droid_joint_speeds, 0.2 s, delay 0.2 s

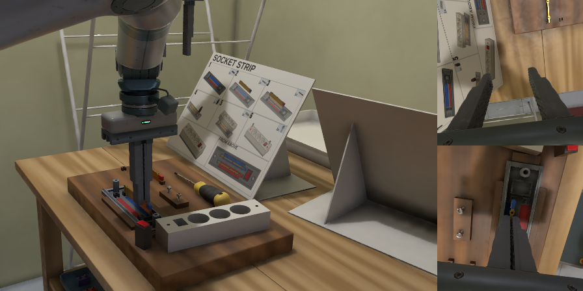R joints 117 28 -125 115 -76 62 -22, 538 -140 68, 1 -1 -100, -99 -14 -1, 2. L joints 113 21 -97 63 108 -101 -41, 720 163 293, 0 0 -100, -99 -12 0, 56. Torso joints 605. Base. Camera 276 -952 463, 44 84 -32, 89 -45 5

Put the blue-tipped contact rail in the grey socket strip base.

[-0.02, 0.01, -0.01, 0.01, -0.03, -0.02, 0.01, 1.00, 0.00, 0.00, 0.00, 0.00, 0.00, 0.00, 0.00, 0.56, 0.000, 0.000, 0.000, 0.00]
